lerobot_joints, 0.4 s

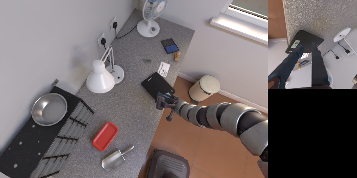R joints -35 19 -1 29 -12 -11 36, 551 415 993, 47 46 -75, -32 88 35, 36. Torso joints 389. Camera 177 525 1874, 38 7 -92, 30 -95 5
{"j1.pos": -35.0, "j2.pos": 18.6, "j3.pos": -0.7, "j4.pos": 28.6, "j5.pos": -11.7, "j6.pos": -10.7, "j7.pos": 35.7, "grip.pos": 31, "t1.pos": 388.8}

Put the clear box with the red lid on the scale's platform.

{"j1.pos": -50.3, "j2.pos": 17.9, "j3.pos": 13.4, "j4.pos": 26.3, "j5.pos": -23.4, "j6.pos": -3.3, "j7.pos": 45.0, "grip.pos": 47, "t1.pos": 388.8}
